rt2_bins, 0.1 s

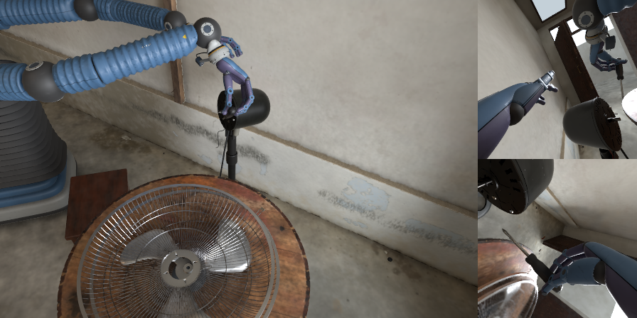R 1001 -712 979, -28 -70 -65, 96 -16 -25, 22, tips 15 23 145, 22 61 142, 6 60 142, -11 60 137. L 1035 -393 939, 25 -64 -72, -71 39 -59, 0, tips 62 -120 84, 33 -128 136, -18 -139 134, -20 -125 135. Camera 765 -1476 1616, 23 65 -73, 96 -29 5

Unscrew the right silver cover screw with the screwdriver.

0 135 130 126 127 129 131 238 128 128 128 128 128 128 128 128 128 128 128 128 128 128 128 128 128 128 254 128 128 128 128 128 128 128 128 128 128 128 128
